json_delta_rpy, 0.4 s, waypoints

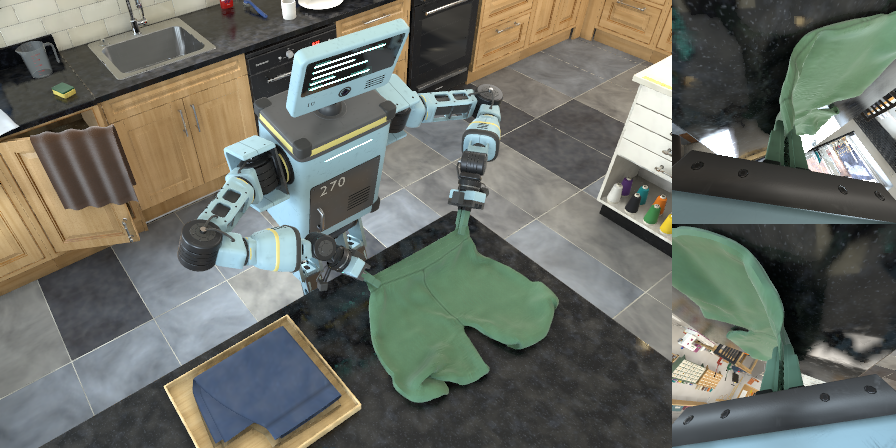R 389 -127 1044, 42 56 -71, -86 0 -51, 3. L 390 202 1048, 41 -57 -71, 86 -2 51, 3. Base. Camera 1164 -764 2229, -60 40 -69, 59 81 -4

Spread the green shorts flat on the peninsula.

{"right": {"position": {"x": -32.6, "y": -1.1, "z": -21.4}, "rotation": {"roll": -0.2, "pitch": 3.9, "yaw": 0.0}}, "left": {"position": {"x": -31.9, "y": 1.7, "z": -22.1}, "rotation": {"roll": 0.4, "pitch": 4.2, "yaw": 0.2}, "grip": 0.00}, "base": {"forward": -0.1, "left": 0.0, "turn_left": 0.0}}
